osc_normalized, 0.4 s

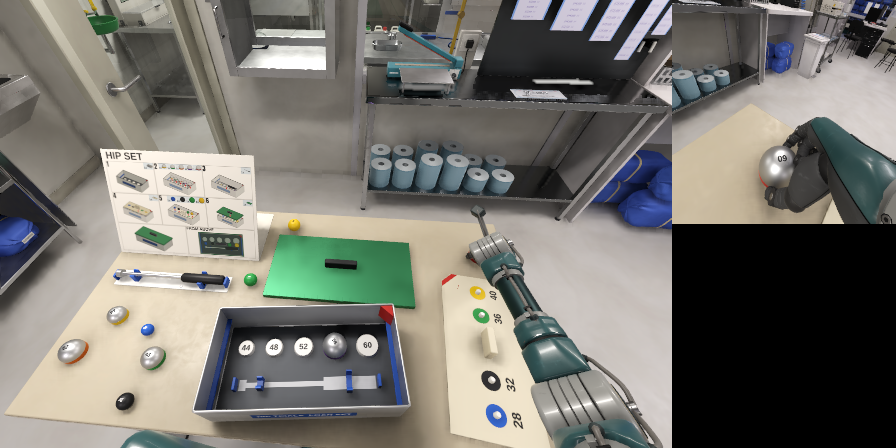R 738 -196 16, 36 23 -90, 53 -85 -1, 37, tips 15 11 124, 15 81 125, 6 44 74, -10 40 65, -22 39 59. Base. Camera 128 25 693, 62 24 -74, 36 -93 0

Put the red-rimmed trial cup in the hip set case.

[0.003, -0.001, 0.035, 0.000, 0.000, 0.000, 0.57, 0.009, 0.073, -0.011, 0.007, -0.076, -0.017, 0.000, 0.000, -0.023, 0.000, 0.000, -0.017, 0.005, 0.006, -0.017, 0.000, 0.000, 0.000]
